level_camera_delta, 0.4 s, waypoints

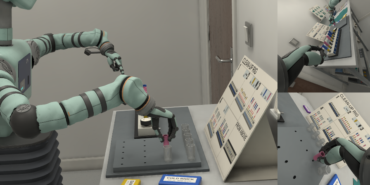R 46 494 1308, 7 100 2, 95 -7 31, 10, tips 12 28 105, 20 52 106, 5 49 106. L -120 431 1945, 17 97 -20, -62 26 74, 0, tips 28 -65 80, 24 -92 102, 5 -34 53. Base. Camera 576, -2 26 97, 100 7 0

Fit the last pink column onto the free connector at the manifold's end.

R484471573500500500490t501509498i499495499m500497498 L500500500t500499500i500500500m500499500
